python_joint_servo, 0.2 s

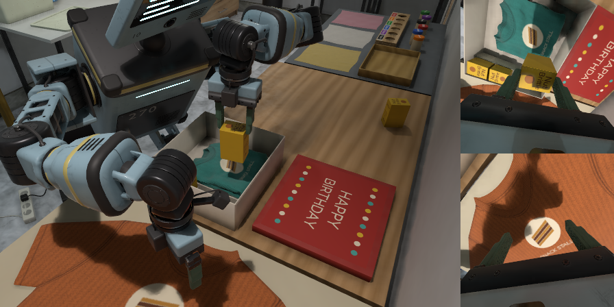R joints 137 26 -90 61 -83 99 -54, 656 -220 121, -1 0 -100, 100 -1 -1, 100. L joints 151 19 -87 95 115 -99 22, 469 44 211, 0 0 -100, 83 56 0, 60. Torso joints 264. Base. Camera 1011 -360 683, -63 45 -64, 59 81 0
right.servo_j([2.386, 0.458, -1.576, 1.071, -1.453, 1.731, -0.939])
right.gripper.move(0.100)
left.servo_j([2.630, 0.336, -1.511, 1.654, 2.003, -1.731, 0.392])
left.gripper.move(0.060)
torso.move(0.264)
base.move(0.000, 0.000, 0.000)

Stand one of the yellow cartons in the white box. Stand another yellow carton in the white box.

right.servo_j([2.383, 0.458, -1.577, 1.071, -1.453, 1.728, -0.939])
left.servo_j([2.614, 0.224, -1.506, 1.557, 1.982, -1.724, 0.327])
left.gripper.move(0.057)
torso.move(0.265)
